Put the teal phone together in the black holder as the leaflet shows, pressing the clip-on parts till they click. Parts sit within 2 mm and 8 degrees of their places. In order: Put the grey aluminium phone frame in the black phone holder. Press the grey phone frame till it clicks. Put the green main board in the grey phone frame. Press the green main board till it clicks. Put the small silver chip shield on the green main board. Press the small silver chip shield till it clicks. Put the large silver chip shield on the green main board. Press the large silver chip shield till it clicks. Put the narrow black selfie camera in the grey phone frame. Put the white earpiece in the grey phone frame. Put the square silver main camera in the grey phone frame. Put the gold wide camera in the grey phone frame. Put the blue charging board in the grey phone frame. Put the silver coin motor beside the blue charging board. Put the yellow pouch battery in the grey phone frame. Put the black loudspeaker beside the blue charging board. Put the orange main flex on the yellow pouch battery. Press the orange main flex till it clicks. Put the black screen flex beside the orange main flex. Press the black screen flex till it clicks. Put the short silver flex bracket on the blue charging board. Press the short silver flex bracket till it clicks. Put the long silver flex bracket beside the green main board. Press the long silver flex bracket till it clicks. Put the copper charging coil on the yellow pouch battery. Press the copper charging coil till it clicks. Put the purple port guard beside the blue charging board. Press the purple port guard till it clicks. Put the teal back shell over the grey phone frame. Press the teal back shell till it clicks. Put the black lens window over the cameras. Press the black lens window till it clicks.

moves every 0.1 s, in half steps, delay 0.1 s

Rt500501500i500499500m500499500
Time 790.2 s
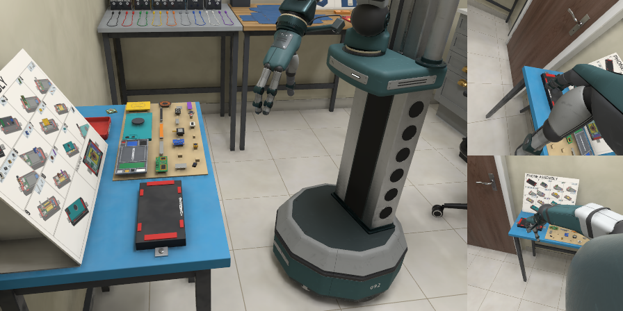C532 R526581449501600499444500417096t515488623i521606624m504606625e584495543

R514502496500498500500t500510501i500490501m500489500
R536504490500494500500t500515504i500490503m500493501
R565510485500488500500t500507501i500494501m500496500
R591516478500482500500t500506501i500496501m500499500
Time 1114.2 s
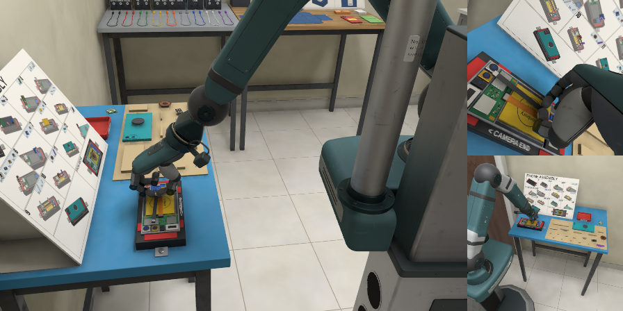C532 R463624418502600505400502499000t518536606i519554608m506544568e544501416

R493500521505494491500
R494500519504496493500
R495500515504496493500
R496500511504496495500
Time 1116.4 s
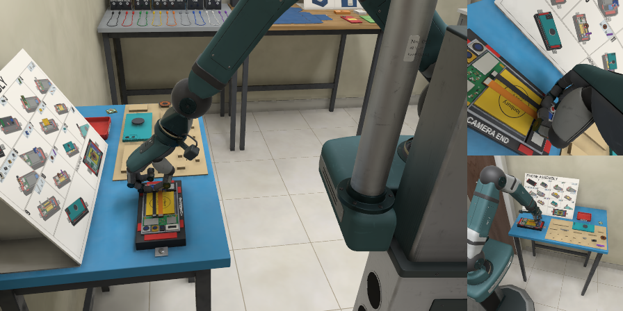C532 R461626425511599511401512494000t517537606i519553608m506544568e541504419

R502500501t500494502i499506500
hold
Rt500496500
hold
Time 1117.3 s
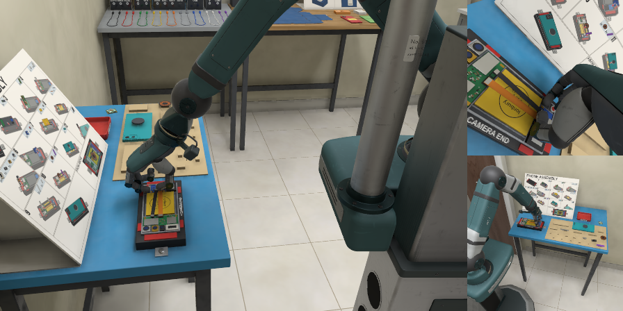C532 R461626425511599511401512494005t517531605i518559608m506544568e541504419

R498500499t501498501
Rt501498501
R498500499t501498501
hold
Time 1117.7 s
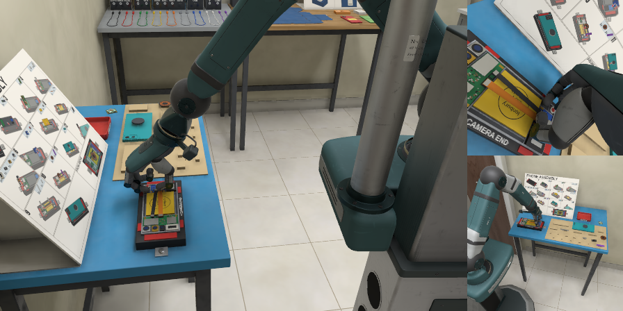C532 R460626425511599511401512493007t517530606i518559608m506544568e540504419

hold
Rt502500501
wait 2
R501500503t502501500
R505500504
hold
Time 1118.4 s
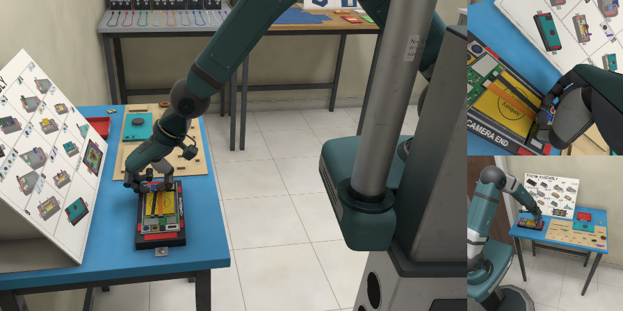C532 R460626425511599511401512493006t517530606i518559608m506544568e540504419

R506498502t503500500
R506496502
R506492502
R504488501
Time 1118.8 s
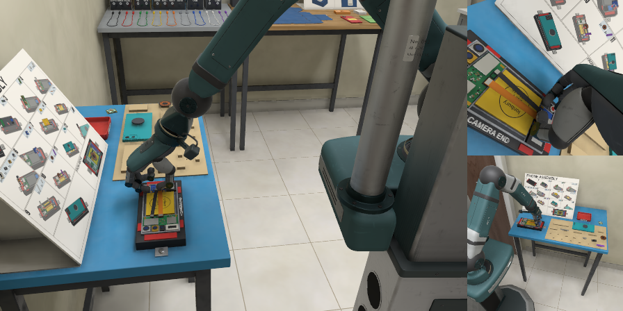C532 R461626425511599511401512493005t517531606i518559608m506544568e541504419

R501484503
R501488503
hold
Rt499499501
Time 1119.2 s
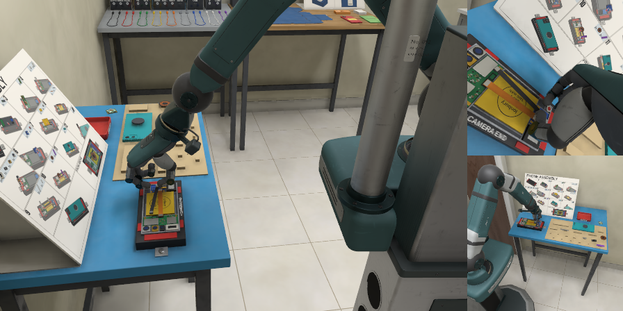C532 R461623425511599511401512493006t520531606i518559608m506544568e542502419

hold
hold
Rt499500500
Rt498501500
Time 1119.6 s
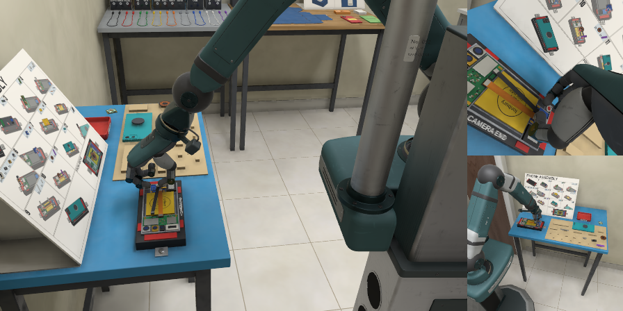C532 R461623425511599511401512493007t519530607i518559608m506544568e543502419

R497502501
R494504500502498501500t499501499
R492506500502496501500
R494508500502496501500
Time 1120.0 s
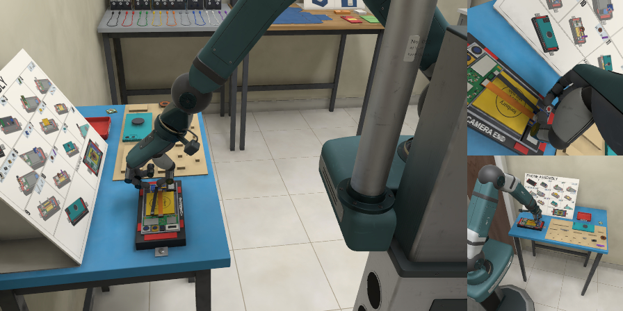C532 R461624425511599512401512493006t517531606i518559608m506544568e542503419

R497510501
R500508500500498500500
R500504500
hold
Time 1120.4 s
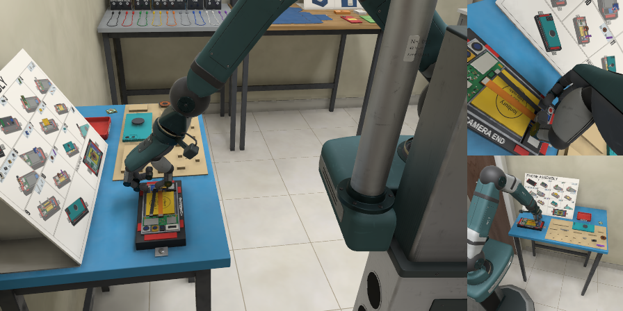C532 R460626425511599513401512491005t517531606i518559608m506544568e541504419

hold
R502502501
R503502499
R503502499t500499501
R502502501
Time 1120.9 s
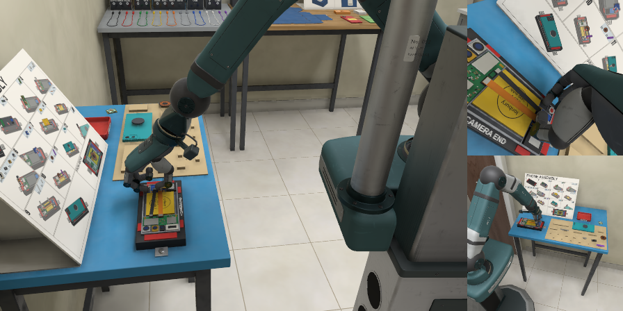C532 R460626425511599513401512491005t517531605i518559608m506544568e540504419

R502502501
hold
Rt500499501
hold
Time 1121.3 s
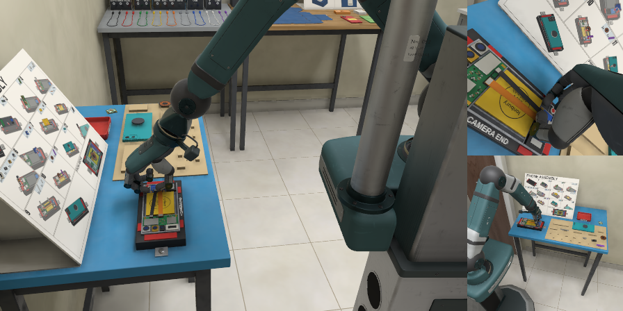C532 R460626424511599513401512491006t518531606i518559608m506544568e540504419

hold
R501500504
R503500505
R505500506
Rt499499501
R503500503
hold
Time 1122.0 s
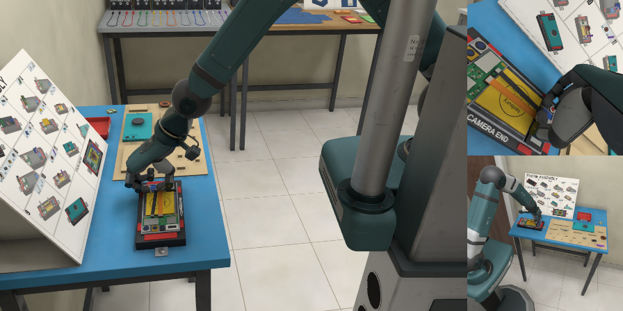C532 R461626425511599513401512491005t518532606i518559608m506544568e541504419

hold
R504500501
Rt499497502
R504500501
Rt499496502
hold
Rt499495502
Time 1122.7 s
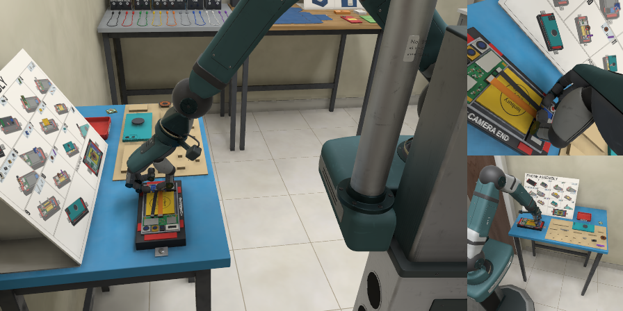C532 R461626425511599513401512491004t518532606i518559608m506544568e541504419

hold
R506500502t499495502
Rt499495502
Rt499494502
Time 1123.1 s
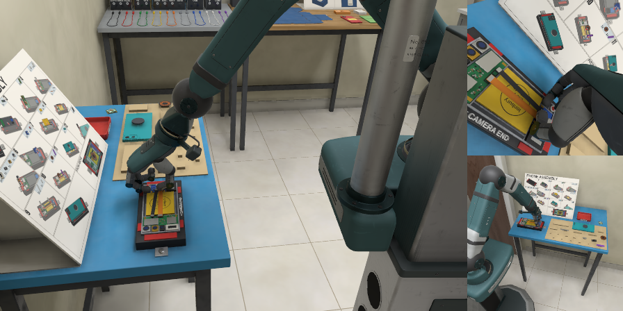C532 R461626425511599513401512491004t518532606i518559608m506544568e541503419

hold
R506500502
Rt498493502
hold
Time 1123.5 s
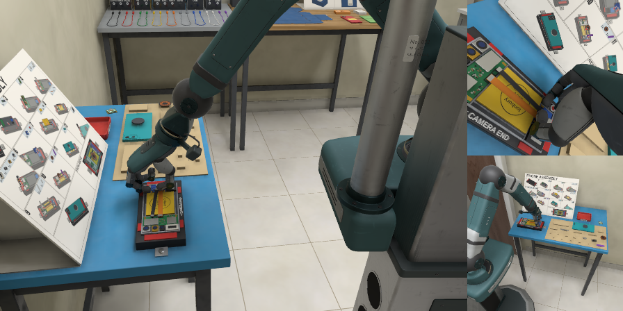C532 R461626425511599513401512491004t518532606i518559608m506544568e541503419

R502500501
R500500500t498493502
R498498499t498493501
Rt498494500
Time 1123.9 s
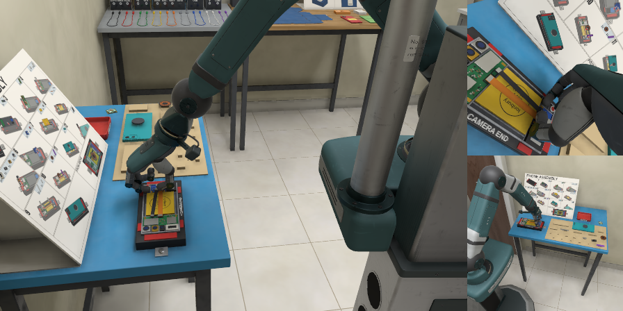C532 R461626425511599513401512491006t518531606i518559608m506544568e541504419

R500496500
R499494502
R503494503t499497500
R506496500
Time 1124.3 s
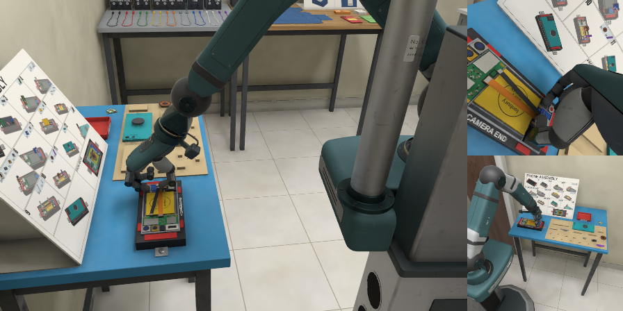C532 R461625425511599513401512491011t516526606i518559608m506544568e541503419

R508498500
R508500500500500500500t500499500
R506504502
R502504501
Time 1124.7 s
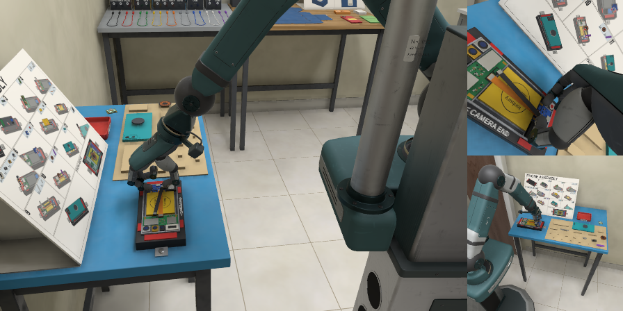C532 R462625425511599513401512491013t516524605i518559608m506544568e542503419

hold
Rt501499500
hold
hold
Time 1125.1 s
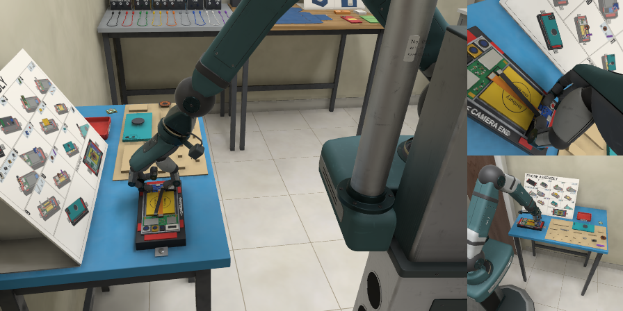C532 R462625425511599513401512491013t517523605i518559608m506544568e542503419

hold
hold
hold
hold
hold
hold
R500500500
hold
hold
hold
hold
hold
hold
hold
hold
hold
Rt500499500
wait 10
Rt499499501
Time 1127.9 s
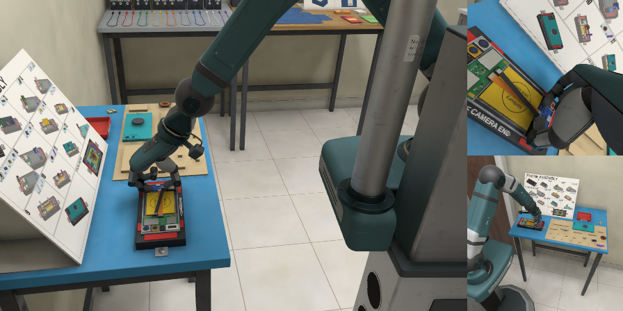C532 R462626425511599513401512491014t517522605i518559608m506544568e542503419

hold
hold
Rt500499500
hold
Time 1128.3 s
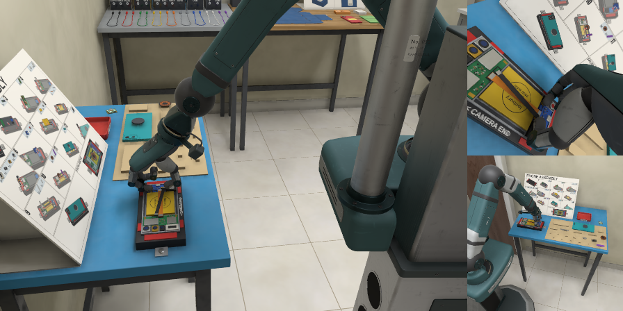C532 R462625425511599513401512491015t516522606i518559608m506544568e542503419

Rt500499500
Rt500500499
Rt500499501
Rt500501500
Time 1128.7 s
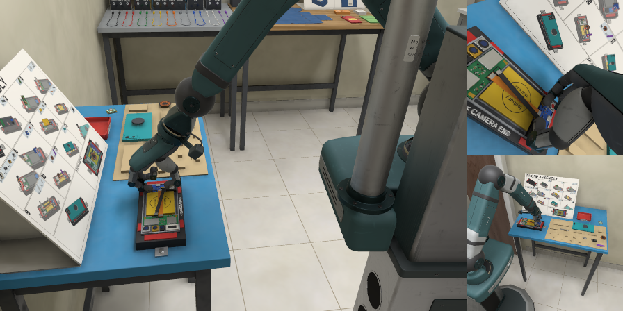C532 R462626425511599513401512491016t517521606i518559608m506544568e542503419

Rt501498501
Rt501500499
Rt500499501
Rt500501500
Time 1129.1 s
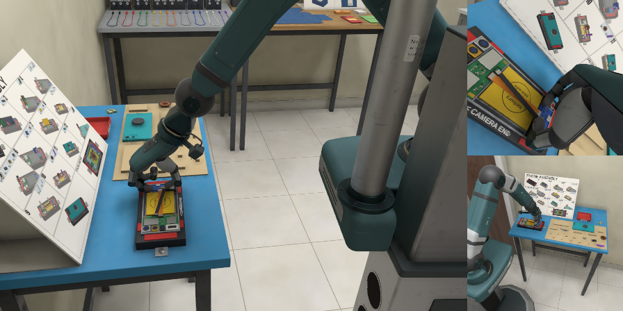C532 R462626425511599513401512491016t517520606i518559608m506544568e542503419

Rt500499501
Rt500501499
hold
Rt499499500
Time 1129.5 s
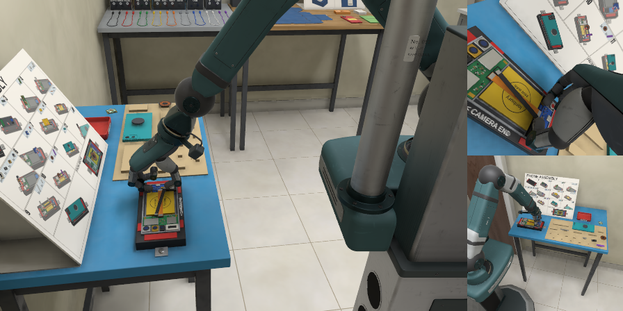C532 R462625425511599513401512491016t517521606i518559608m506544568e542503419

hold
hold
Rt500501499
Rt500499501
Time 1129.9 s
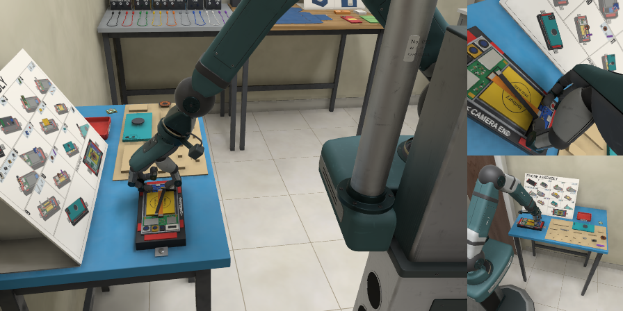C532 R462625425511599513401512491017t517520606i518559608m506544568e542503419

Rt500501500
Rt500499501
Rt501501499
Rt500499500
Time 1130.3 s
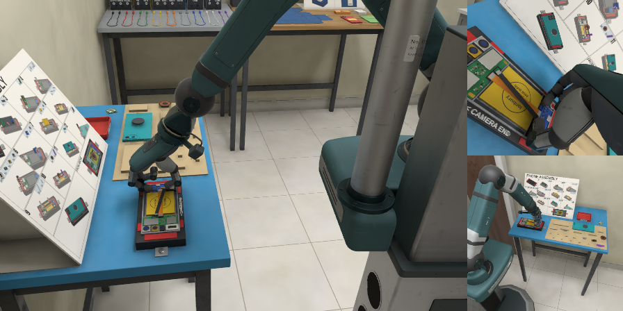C532 R462625425511599513401512491016t517520607i518559608m506544568e542503419

Rt501501499
Rt500499501
Rt501500500
Rt500499501
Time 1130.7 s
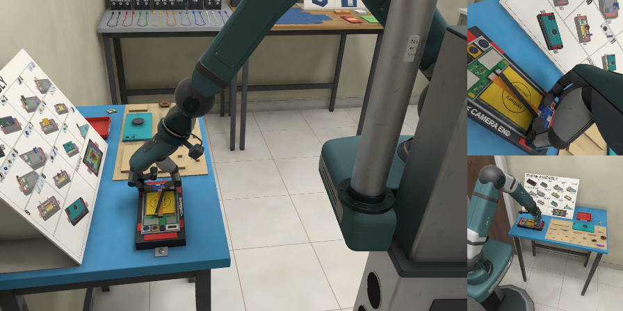C532 R462626425511599513401512491016t518520606i518559608m506544568e542503419

Rt500501499
Rt500499500
Rt500501499
Rt500499501
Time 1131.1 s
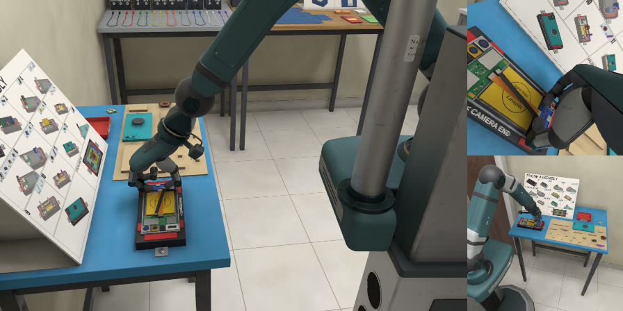C532 R462626425511599513401512491016t518520606i518559608m506544568e542503419

Rt500501500
Rt500499501
Rt500500499
Rt500499500
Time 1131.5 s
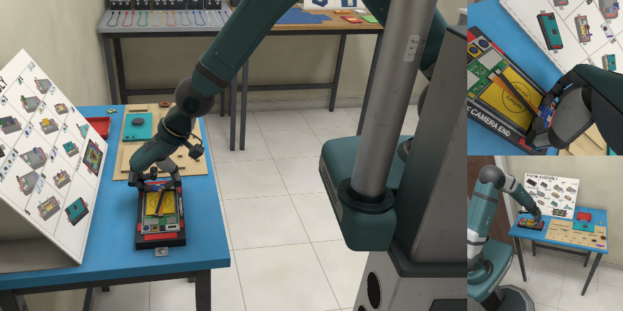C532 R462626425511599513401512491016t518520607i518559608m506544568e542503419

hold
Rt500501500
Rt500499501
Rt500501499
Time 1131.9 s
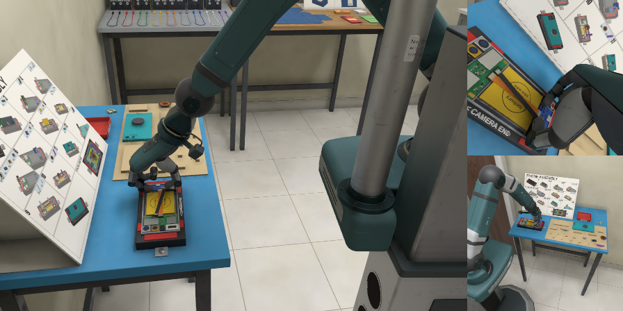C532 R462626425511599513401512491016t518521606i518559608m506544568e542503419

Rt500499500
Rt500501499
Rt500499501
Rt500501500
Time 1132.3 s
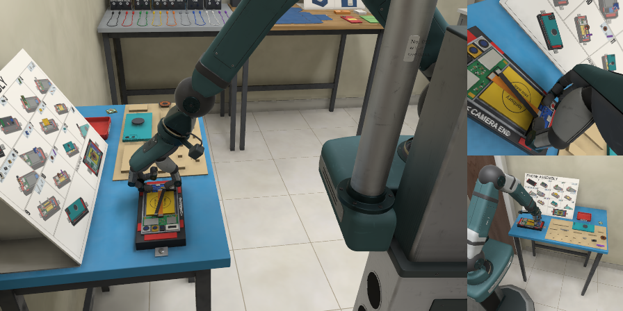C532 R462626425511599513401512491016t518521606i518559608m506544568e542503419

Rt500499501
Rt500500499
Rt499499500
hold
